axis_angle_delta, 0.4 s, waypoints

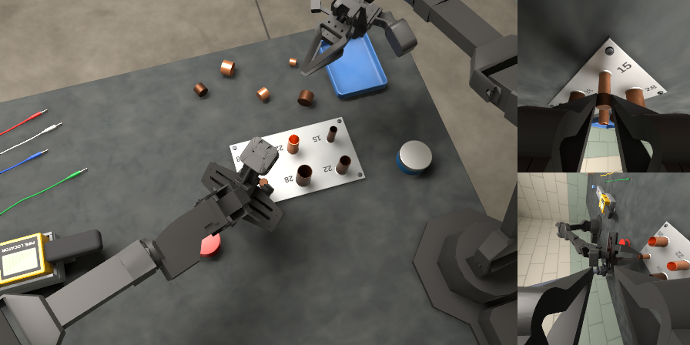R 421 -264 227, -50 80 -33, 29 -21 -93, 24. L 319 -152 50, 37 -53 -77, 82 57 0, 16. Camera 51 -53 859, 34 -11 -93, -32 -95 0

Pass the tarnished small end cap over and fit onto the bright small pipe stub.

right position: 0.0 0.0 0.0
left position: 0.0 0.0 0.0; rotation: -0.93 0.35 0.13 0.2; gripper: 3.1
